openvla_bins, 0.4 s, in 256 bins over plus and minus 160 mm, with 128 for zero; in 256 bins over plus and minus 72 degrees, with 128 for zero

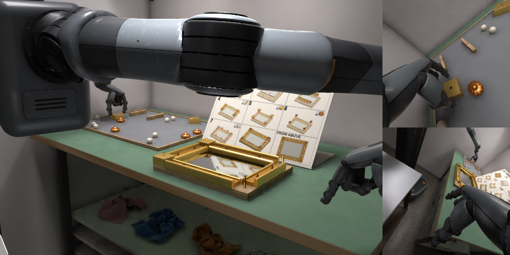R 291 137 644, -2 97 24, -62 -21 75, 71, tips 17 -13 122, 29 105 124, 6 43 75, -13 40 67. L -336 -74 1688, 0 97 25, -60 20 -77, 36, tips 17 -11 124, 27 -82 125, 6 -44 75, -13 -41 66. Base. Camera 393, 1 -97 -25

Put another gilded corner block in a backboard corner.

128 128 128 128 128 128 186 128 128 128 128 128 128 128 128 128 128 128 128 128 136 130 128 128 128 95 128 128 128 128 128 128 128 128 128 128 128 128 128 128 128
